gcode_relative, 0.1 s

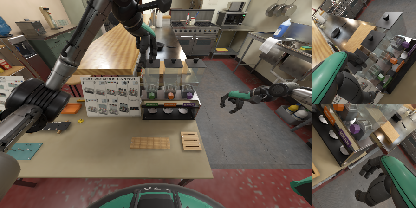R 463 -387 1038, 0 0 -100, 91 42 0, 36, tips 15 21 124, 24 72 125, 6 73 126, -10 40 66, -21 39 59. L 499 28 1283, 1 -1 -100, -93 38 -1, 60, tips 15 -10 124, 24 -84 126, 6 -84 125, -10 -40 66, -21 -39 59. Base. Head 0 45. Camera 87 0 1457, 70 0 -71, 0 -100 0

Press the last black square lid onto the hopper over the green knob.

M2
